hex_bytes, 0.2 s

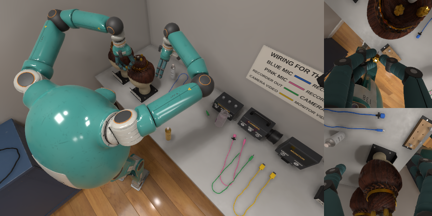R -18 667 719, -19 98 8, -38 0 -92, 122, tips 0 -70 145, 12 69 146, -12 70 146. L -216 621 680, 0 100 3, 100 0 -5, 4, tips 0 11 145, 12 -11 147, -12 -10 147. Base. Camera 948, -3 84 55, 100 4 0

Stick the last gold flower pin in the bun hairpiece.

80080080080080080007E8008008008008008008008008009D386B6947FF7E37FFFFF800800800800800800800800800800800800
